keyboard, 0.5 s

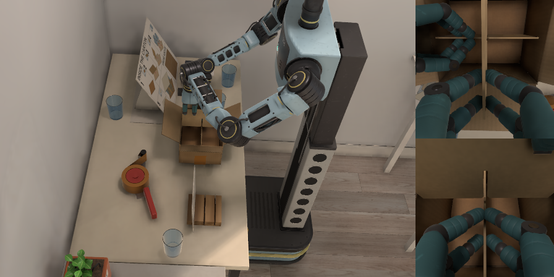R 61 1489 1355, -1 72 -69, -100 0 1, 0, tips 19 -7 130, 19 7 130, -19 8 130, -19 -8 130. L 8 1400 1312, 0 100 3, -3 3 -100, 0, tips 19 6 131, 19 -7 131, -19 -7 131, -19 7 130. Base. Camera 1609, 4 77 64, 100 -6 0

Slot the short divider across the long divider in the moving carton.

L> f49 w1
